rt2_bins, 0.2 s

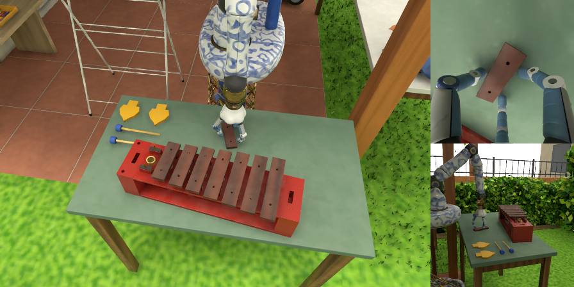R 384 51 21, 0 0 -100, -30 95 0, 64, tips 0 -41 147, 35 20 146, -35 20 147. Base. Camera 1114 102 901, -60 -9 -79, -16 99 0

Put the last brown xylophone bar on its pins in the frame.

0 128 128 123 128 128 128 146 128 127 128 130 129 128 126 130 128 128 128 128
